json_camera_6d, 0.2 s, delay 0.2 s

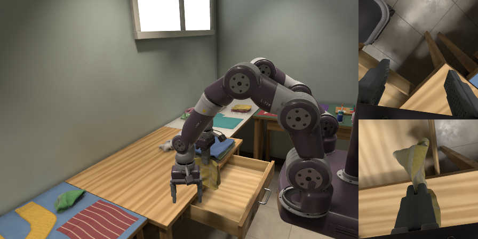R 120 184 1058, 7 94 32, -54 31 -79, 3. L 28 281 853, 6 94 33, -100 4 7, 80. Base. Camera 1485, -7 -94 -32
{"right": {"position": [0.120, 0.184, 1.058], "rotation": [0.841, 0.119, -0.528, -0.537, 0.309, -0.785], "gripper": 0.003}, "left": {"position": [0.028, 0.281, 0.853], "rotation": [-0.058, 0.334, -0.941, -0.997, 0.038, 0.074], "gripper": 0.080}, "base": [0.000, 0.000, 0.000]}

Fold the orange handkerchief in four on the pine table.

{"right": {"position": [0.116, 0.185, 1.060], "rotation": [0.841, 0.114, -0.529, -0.536, 0.309, -0.785], "gripper": 0.006}, "left": {"position": [0.025, 0.282, 0.855], "rotation": [-0.058, 0.331, -0.942, -0.996, 0.042, 0.076], "gripper": 0.080}, "base": [-0.011, 0.000, 0.000]}
